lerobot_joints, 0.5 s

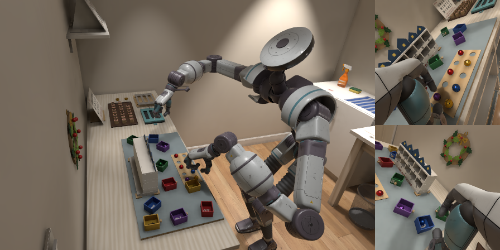R joints 96 81 -66 122 77 -46 13, 660 -330 153, 12 7 -99, 85 50 14, 18, tips 24 32 133, 25 85 135, 9 55 92. L joints 60 43 -32 134 48 -85 20, 584 110 75, 2 -1 -100, -80 60 -2, 17, tips 24 -32 133, 26 -85 135, 8 -54 93. Torso joints 385. Base. Camera 972 1013 909, -29 -81 -51, -95 31 5
{"right_j1.pos": 95.5, "right_j2.pos": 81.2, "right_j3.pos": -66.5, "right_j4.pos": 122.1, "right_j5.pos": 76.5, "right_j6.pos": -46.3, "right_j7.pos": 13.3, "right_grip.pos": 15, "right_thumb_x.pos": 23.9, "right_thumb_y.pos": 31.6, "right_thumb_z.pos": 133.5, "right_index_x.pos": 25.3, "right_index_y.pos": 84.9, "right_index_z.pos": 135.4, "right_middle_x.pos": 8.7, "right_middle_y.pos": 54.7, "right_middle_z.pos": 92.4, "left_j1.pos": 59.6, "left_j2.pos": 42.7, "left_j3.pos": -31.7, "left_j4.pos": 133.7, "left_j5.pos": 47.8, "left_j6.pos": -85.2, "left_j7.pos": 20.1, "left_grip.pos": 14, "left_thumb_x.pos": 24.1, "left_thumb_y.pos": -31.6, "left_thumb_z.pos": 133.1, "left_index_x.pos": 25.5, "left_index_y.pos": -84.5, "left_index_z.pos": 135.0, "left_middle_x.pos": 8.2, "left_middle_y.pos": -53.9, "left_middle_z.pos": 92.6, "t1.pos": 384.9, "forward.pos": 0.0, "left.pos": 0.0, "turn_left.pos": 0.0}

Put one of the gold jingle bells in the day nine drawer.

{"right_j1.pos": 95.5, "right_j2.pos": 81.2, "right_j3.pos": -66.5, "right_j4.pos": 122.0, "right_j5.pos": 76.6, "right_j6.pos": -46.2, "right_j7.pos": 13.2, "right_grip.pos": 15, "right_thumb_x.pos": 23.9, "right_thumb_y.pos": 31.8, "right_thumb_z.pos": 133.4, "right_index_x.pos": 25.9, "right_index_y.pos": 84.6, "right_index_z.pos": 134.7, "right_middle_x.pos": 8.7, "right_middle_y.pos": 54.7, "right_middle_z.pos": 92.5, "left_j1.pos": 57.9, "left_j2.pos": 42.0, "left_j3.pos": -33.1, "left_j4.pos": 133.1, "left_j5.pos": 45.4, "left_j6.pos": -83.6, "left_j7.pos": 19.9, "left_grip.pos": 15, "left_thumb_x.pos": 24.1, "left_thumb_y.pos": -31.8, "left_thumb_z.pos": 132.8, "left_index_x.pos": 25.3, "left_index_y.pos": -83.9, "left_index_z.pos": 135.2, "left_middle_x.pos": 8.2, "left_middle_y.pos": -53.9, "left_middle_z.pos": 92.5, "t1.pos": 384.9, "forward.pos": 0.2, "left.pos": -0.2, "turn_left.pos": 0.0}
